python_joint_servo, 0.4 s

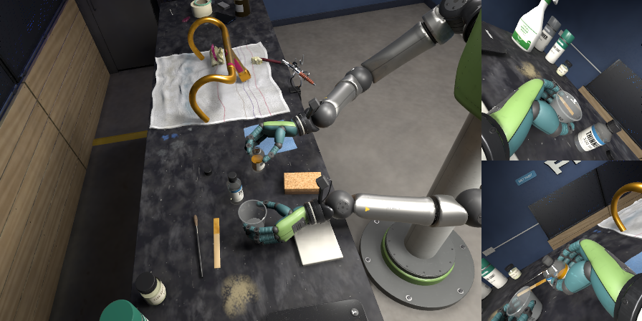R joints 46 17 -44 86 -16 -52 125, 761 -79 125, 75 55 -36, 63 -76 17, 36, tips 16 19 125, 21 70 125, 4 70 125, -13 70 122, -28 90 109. L joints 45 6 -31 59 -20 -22 128, 826 69 59, 70 -69 -20, -70 -71 0, 61, tips 15 -8 124, 21 -85 125, 4 -84 125, -12 -82 122, -27 -82 109. Camera 924 542 825, -12 -66 -75, -95 30 -11
right.servo_j([0.795, 0.302, -0.769, 1.496, -0.282, -0.905, 2.180])
right.gripper.move(0.036)
right.move_thumb(0.016, 0.019, 0.125)
right.move_index(0.021, 0.070, 0.125)
right.move_middle(0.004, 0.070, 0.125)
right.move_ring(-0.013, 0.070, 0.122)
right.move_little(-0.028, 0.090, 0.109)
left.servo_j([0.778, 0.104, -0.541, 1.025, -0.341, -0.383, 2.237])
left.gripper.move(0.061)
left.move_thumb(0.015, -0.008, 0.124)
left.move_index(0.021, -0.085, 0.125)
left.move_middle(0.004, -0.084, 0.125)
left.move_ring(-0.012, -0.082, 0.122)
left.move_little(-0.027, -0.082, 0.109)

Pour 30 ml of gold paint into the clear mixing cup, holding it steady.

right.servo_j([0.948, 0.283, -0.869, 1.479, -0.104, -1.082, 1.880])
right.gripper.move(0.021)
right.move_thumb(0.017, 0.032, 0.122)
right.move_index(0.021, 0.062, 0.124)
right.move_middle(0.004, 0.066, 0.124)
right.move_ring(-0.012, 0.068, 0.121)
left.gripper.move(0.046)
left.move_thumb(0.016, -0.016, 0.124)
left.move_index(0.021, -0.080, 0.125)
left.move_middle(0.004, -0.082, 0.125)
left.move_ring(-0.012, -0.080, 0.122)
